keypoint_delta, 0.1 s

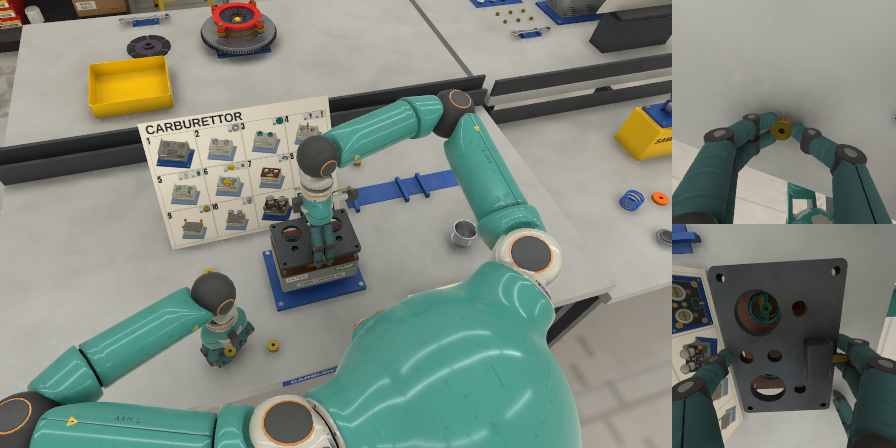R 1 787 556, 0 100 0, 30 0 -95, 108, tips 0 -64 146, 12 61 147, -12 61 147. L -163 914 355, 0 100 -1, 76 1 65, 13, tips 0 15 145, 12 -15 146, -12 -15 146. Base. Camera 932, 5 80 60, 100 -6 0

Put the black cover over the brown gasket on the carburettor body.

R501501500503500484493500512t500526502i500478502m500478502 L500500500491499491510500508t500487495i500511496m500510497
